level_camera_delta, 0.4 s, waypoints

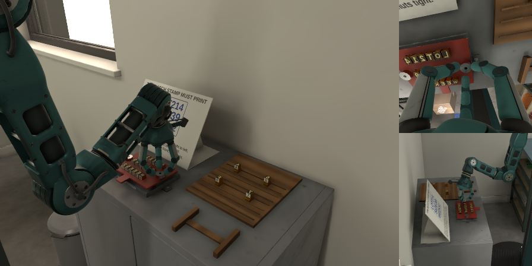R -117 466 734, 0 100 0, 14 0 -99, 27, tips 0 -21 152, 19 11 153, -19 11 153. Base. Camera 1426, 0 43 90, 100 0 0

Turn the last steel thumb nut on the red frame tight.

R500500500500479500490t500505500i495497500m505497500 B500500500
